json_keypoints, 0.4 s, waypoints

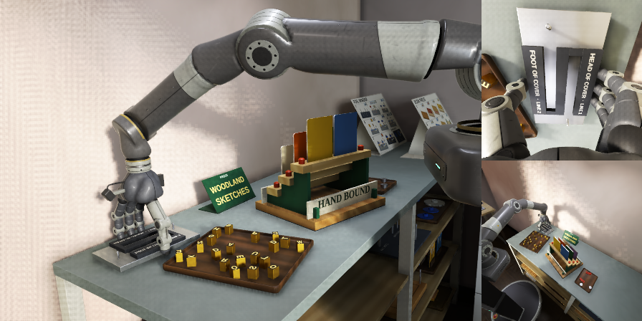R 790 -92 906, 0 0 -100, 89 -46 0, 120, tips 0 -73 177, 30 70 178, 0 70 178, -30 70 178. Base. Camera 292 763 1297, 27 -94 -21, -96 -26 -5
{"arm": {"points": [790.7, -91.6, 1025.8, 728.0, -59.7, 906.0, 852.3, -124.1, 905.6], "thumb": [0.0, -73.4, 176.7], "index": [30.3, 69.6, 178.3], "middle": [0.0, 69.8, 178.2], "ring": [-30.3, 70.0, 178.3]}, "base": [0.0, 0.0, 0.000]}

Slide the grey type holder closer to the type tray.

{"arm": {"points": [788.2, -55.9, 1026.6, 731.5, -28.5, 906.8, 844.8, -82.3, 906.5], "thumb": [0.0, -41.0, 177.0], "index": [30.3, 47.9, 179.1], "middle": [0.0, 48.1, 179.2], "ring": [-30.3, 48.3, 179.1]}, "base": [0.1, 0.0, 0.000]}
